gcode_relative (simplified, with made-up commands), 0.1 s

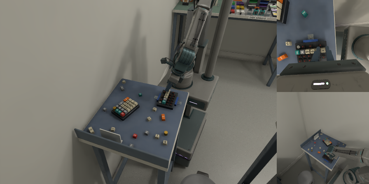R 321 7 899, 4 -32 -95, -99 -15 1, 19. Base. Camera 1063 278 1563, -63 -40 -66, -50 87 -4

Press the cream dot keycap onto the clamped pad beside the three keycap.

G91 G1 X0.0 Y0.0 Z1.3
